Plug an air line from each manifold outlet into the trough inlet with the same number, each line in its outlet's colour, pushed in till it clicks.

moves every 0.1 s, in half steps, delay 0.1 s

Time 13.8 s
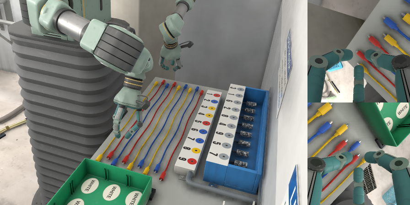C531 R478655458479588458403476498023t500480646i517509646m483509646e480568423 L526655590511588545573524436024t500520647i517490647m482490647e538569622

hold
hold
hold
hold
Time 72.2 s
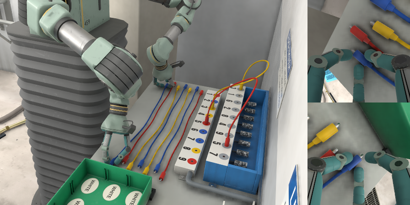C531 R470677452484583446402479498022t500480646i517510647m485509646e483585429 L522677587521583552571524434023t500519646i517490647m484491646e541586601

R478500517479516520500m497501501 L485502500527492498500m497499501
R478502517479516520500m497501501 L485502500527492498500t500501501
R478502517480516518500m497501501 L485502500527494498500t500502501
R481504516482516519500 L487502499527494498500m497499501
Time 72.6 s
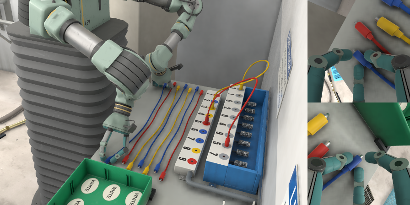C531 R467677454469573439406469510023t500481646i517510647m484510646e487590437 L520677587520573565574532441022t500518646i517490647m484490646e541589590

R487504510483512517500m497501501 L491504501524494499500t500503501
R495504507485508516500t500498501 L496504500520496497500
R501502509487502510500 L498504499518498498500m497499501
R505502510490500509500 L498502499514500497500t500504502
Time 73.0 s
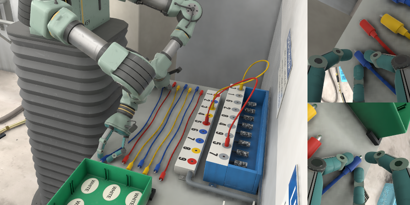C531 R465677456458563435410462520022t500482646i517510647m483510646e490593443 L519677587519563575577538448023t500519646i517490647m483490647e540592582

R505502510493500506500 L497502501509500499500
Rt500502501i496497500m502498501 L497502501504500500500t500499501i496502500m502502500
Rt500503501m503497500 Lt500497501i496503500m504503500
R499502502t500504501i496497500m504496500 Lt500496501i496503500
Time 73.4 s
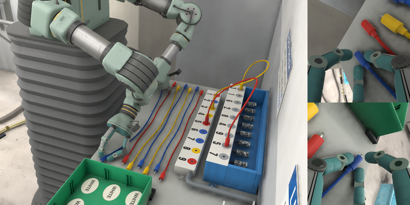C531 R466677457456559432411459522020t500483646i516509647m484511647e492594446 L519677586520559578577540451021t500518646i516490647m484490647e539593579

Rt500503499i496497498m504496498 Lt500499500i497502499m503502499
Ri496497498m505496498 L499500504t500498499i496502498m504503498
Rt500503499i495497498m505496498 Lt500497499i495503498m505504498
Rt500503499m505496498 Lt500497499
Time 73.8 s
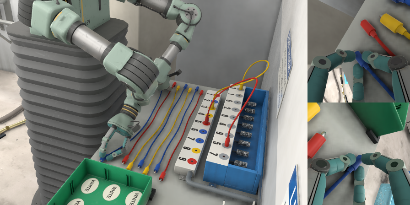C531 R466677457456559432411459522012t500486646i511506645m487509647e492595446 L519677587520559578577540451013t500514646i512493646m487491646e539593579

R498500499
hold
R498496499 L497496501
R498490499 L497490501
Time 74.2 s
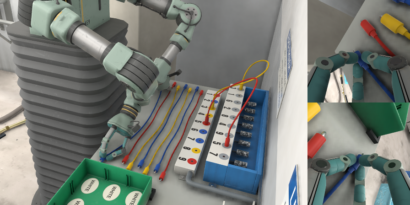C531 R466677457456559432411459522009t500487646i508504645m488509647e491594446 L519677587519559578577540451010t500514646i508495645m488491647e539593579

R498476499m503494497 L497478501
R500464500499500497500 L500464500
R509448499498500493500 L509448495498498495500
R524440499497500486500 L519438490491494490500
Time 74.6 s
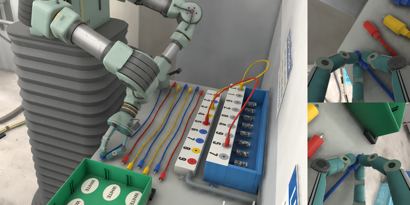C531 R466673457457559432411460522009t500486646i508504645m488509646e492591445 L519673587519559578577540450010t500514646i508495645m488491647e540590580

R555434496496502471500 L543434478483488478500m502505498
R584434494495502457500 L564434467475482471500
R605442490497502447500 L583444459470480462500e514434540
R615454487495502447500m502495499 L592454457468480462500e509448538
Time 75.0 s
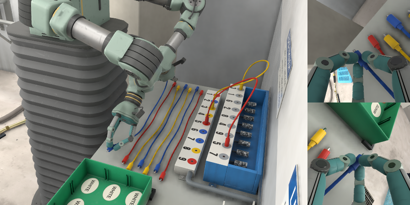C531 R477663456467565431406477523009t500486646i508504645m488509646e494578443 L527663583522565573585525453010t500514646i508495645m488492647e543578585

R621472481496502449500 L597472456470480462500e505468532
R625486476496502451500 L603486457473482466500
R624498474497502454500 L603498457474482468500
R616506472496502455500 L602504460475484471500
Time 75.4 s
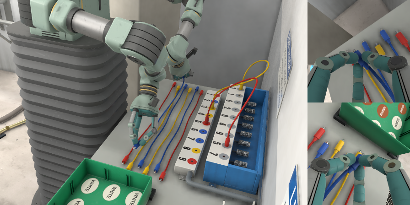C531 R499659453487570430403507525009t500486646i508504645m488508647e495571443 L545659575528572564592498462010t500515646i508495645m488492647e544573590

R597518472497500464500 L590516467480486475500
R574530471498500473500i501501500m502495498 L577528479484490481500
R549536474498498482500t500503499 L558534488490494487500
R530532479498500488500 L541530495493498491500
